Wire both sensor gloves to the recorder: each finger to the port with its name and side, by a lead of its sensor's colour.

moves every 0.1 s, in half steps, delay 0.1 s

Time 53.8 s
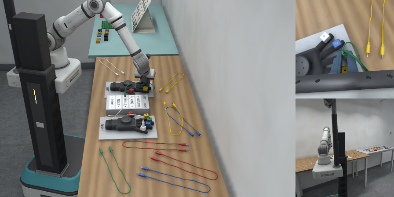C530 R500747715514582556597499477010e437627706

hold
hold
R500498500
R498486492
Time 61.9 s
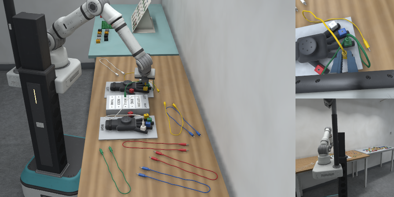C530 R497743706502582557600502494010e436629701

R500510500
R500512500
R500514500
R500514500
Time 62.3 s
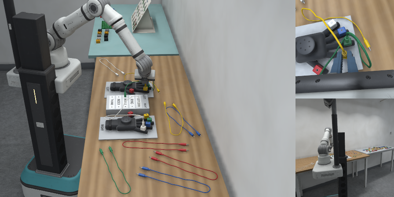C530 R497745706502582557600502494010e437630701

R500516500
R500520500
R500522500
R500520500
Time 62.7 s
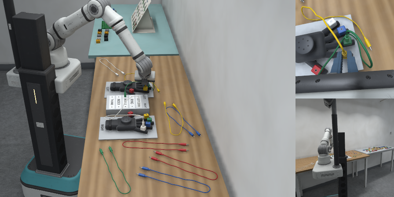C530 R497746706502582558600502494010e438631700

R500524500
R500528500
R500530500
R502500500498500500500
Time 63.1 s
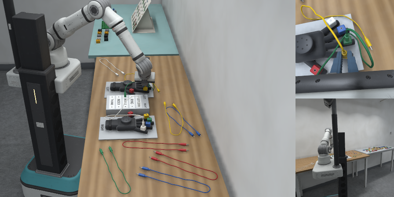C530 R497747706502581558600501494011e438632700

hold
R500496502
hold
hold
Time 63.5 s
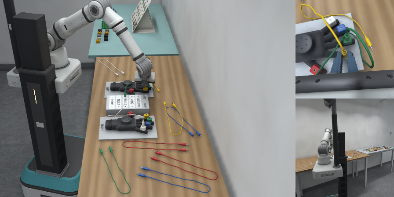C530 R497748706502582557600502494010e438632700

hold
R500498502500502500518
R500496500
R499480488500500500500
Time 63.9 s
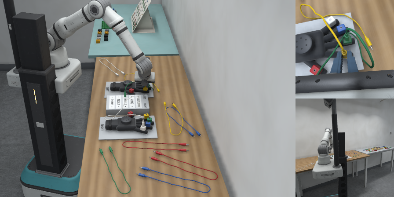C530 R497748706502582557600502493012e438632700

R498462474
R498438457
R500418447498500500500
R506402447481498507500
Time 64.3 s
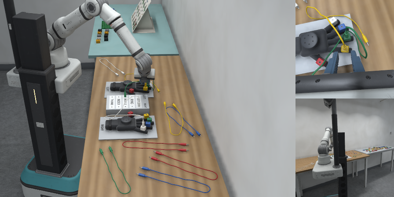C530 R497738699502582557600502493028e435628699

R510400463460496515500
R519420502445492521500
R525444537436490525500
R528470559432490524500
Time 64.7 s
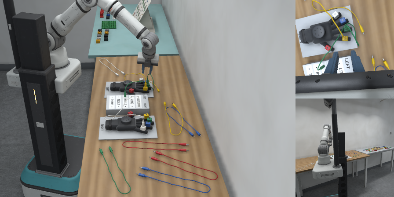C530 R499719694490595529599512495028e429619706

R528486565428490519500
R527496563427492511500
R529498561427492503500
R531506561427490495500
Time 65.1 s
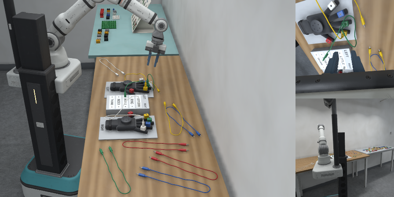C530 R506716707478595476597521492028e435618727

R533514562429488486500
R533534560432484481500
R531556552438482480500
R524588540453484484500
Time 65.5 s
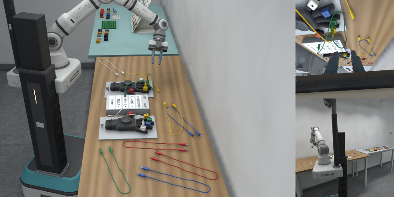C530 R513720720491571430600507494028e441625747

R516608525471490488500
R507606511486494495500
R502592501496498499500
R500568498
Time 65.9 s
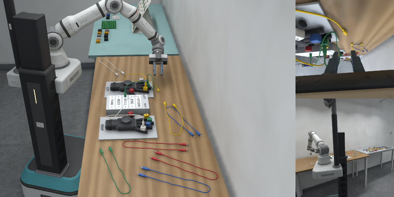C530 R516742725500557418600500501028e450642758

R500546498
R500520500
R500506500
hold
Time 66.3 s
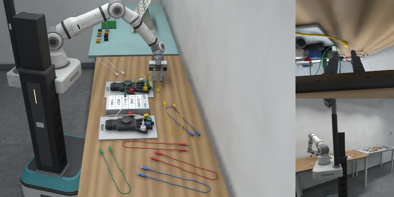C530 R516750725500557418600500500028e453650758

hold
R500508484
R500518465
R501526452500502500500
R504526454
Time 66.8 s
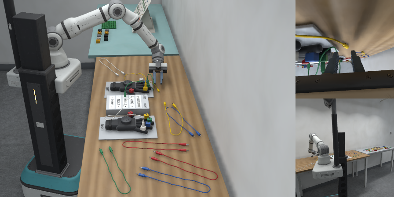C530 R516753720500557418600500500028e454651756

R502526467
R499524480
R500516490
R501508496500500498472
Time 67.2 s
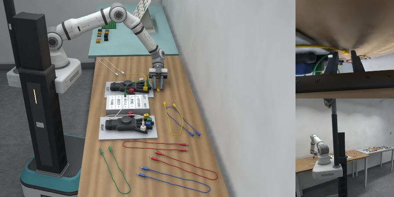C530 R516758714500557418600500500028e456654752

hold
hold
hold
hold
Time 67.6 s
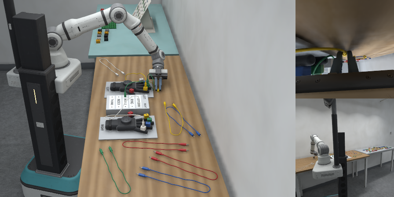C530 R517759714500557418600499500011e457655752

hold
hold
hold
R500480500
R500454500
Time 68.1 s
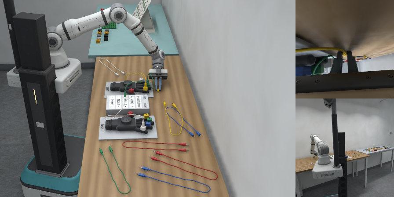C530 R516759714500557418600500500011e457655752

R500424500
R500406498
R497388497
R492378494502502501500
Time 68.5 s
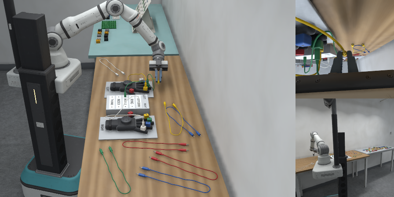C530 R517742714500557418600499500011e452644751

R476384485514506509500
R457398473528508516500
R439422461540510521500
R427444453549512525500
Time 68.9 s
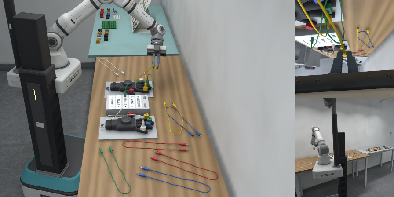C530 R510718709492568427600507496011e441626746

R423468452555510526500
R421484453561508525500
R424492454564506518500
R426492456566506509500
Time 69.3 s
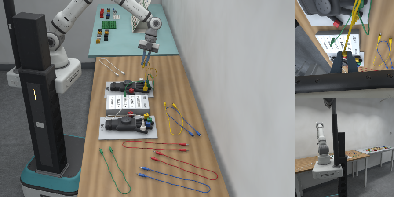C530 R493712699474589462596527497011e429613732

R428492455566506499500
R430492455564508491500
R429496453562510483500
R431502452559512478500
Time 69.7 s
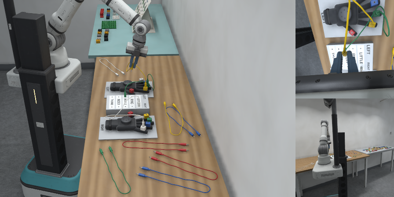C530 R477711690477597509597523504011e418606717

R435520452556516475500
R440544455551518474500
R455576465542516480500
R470596476530512487500
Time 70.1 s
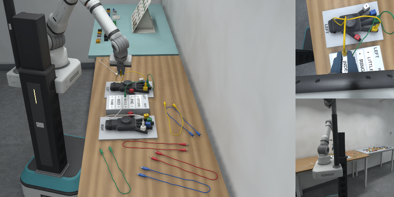C530 R463717680498588548600503498011e409606701

R485598489515506494500
R493586497505502497500
R498564500
R500542500
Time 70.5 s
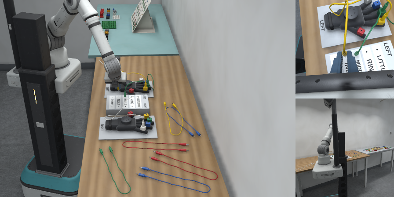C530 R460737679505581558600499494011e414617687

R500520500
hold
R500500500
hold
hold
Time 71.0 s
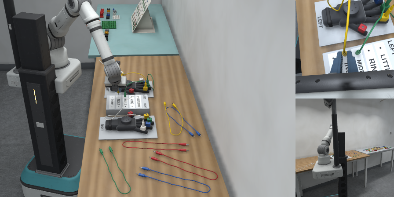C530 R460741678505582557600499494011e416620685

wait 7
R500502500
R500506500
R500510500
R500510500
R500510500
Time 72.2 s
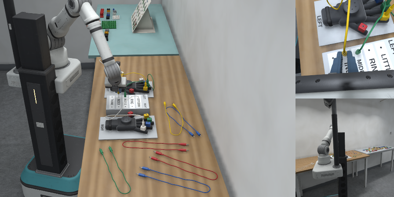C530 R460742678505582557600499494011e416620684

R500512500
R500512500
R500510500
R500510500
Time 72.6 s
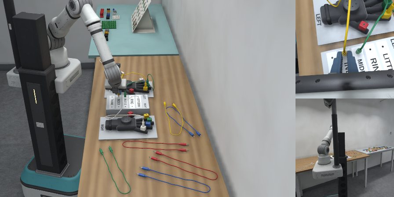C530 R460745678505582557600499494011e417622684

R500514500
R500516500
R500516500
R500520500
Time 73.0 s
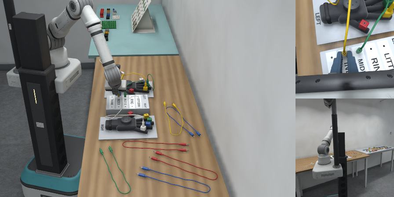C530 R460746678505581558600499494011e418623683

R500522500
R500524500
R500524500
R502500500500500500500
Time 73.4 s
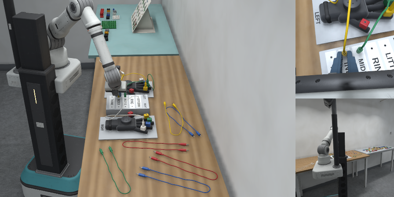C530 R460748678505581559600498494011e419624682

R500498500498500500500
hold
R500496500
hold
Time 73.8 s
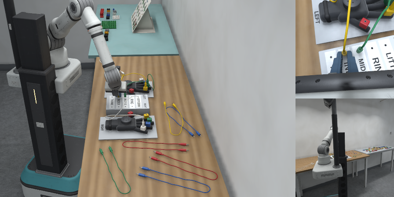C530 R460748678505581558600498494010e419624682

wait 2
R500504500498500500500
R500510500
R500512500
R500512500498500500517
